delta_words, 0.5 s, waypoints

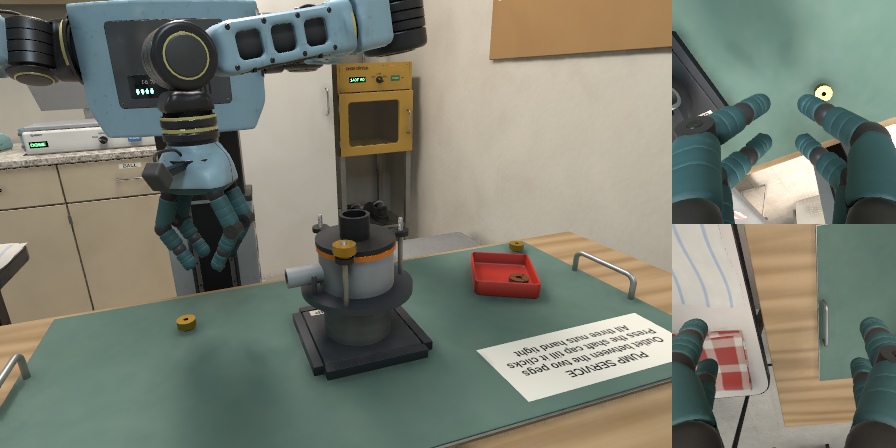R -460 79 423, 0 100 0, 99 0 17, 112, tips 19 -66 131, 19 66 131, -19 66 131, -19 -66 131. L -162 197 483, 1 100 0, -99 0 17, 20, tips 18 18 131, 19 -18 131, -19 -18 131, -19 18 131. Base. Camera 322, -1 33 94, 100 4 0

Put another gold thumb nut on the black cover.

R right 0 tipaway 0 L left 54 down 73 away 22 ccw 32 open 1i500500500m500500500r500500500 B500500500
